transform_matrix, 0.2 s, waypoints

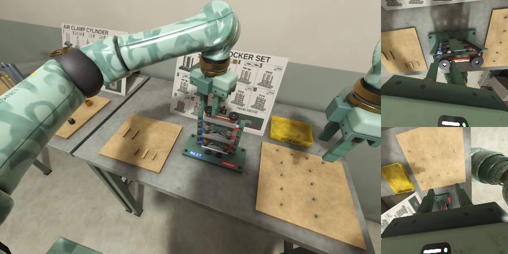R 444 -210 225, 0 0 -100, -100 7 0, 50. L 516 72 209, 0 0 -100, -38 -92 0, 27. Base. Camera 144 22 522, 66 19 -72, 27 -96 0
right matrix: -0.075 -0.997 0.000 0.444 -0.997 0.075 -0.004 -0.210 0.004 0.000 -1.000 0.225; gripper: 0.050
left matrix: 0.924 -0.382 0.001 0.516 -0.382 -0.924 0.002 0.072 0.000 -0.002 -1.000 0.209; gripper: 0.027
base: 0.000 0.000 0.000

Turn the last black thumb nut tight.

right matrix: -0.075 -0.997 0.000 0.444 -0.997 0.075 -0.003 -0.210 0.003 0.000 -1.000 0.225
left matrix: 0.637 -0.771 0.001 0.517 -0.771 -0.637 0.001 0.071 0.000 -0.001 -1.000 0.209; gripper: 0.014
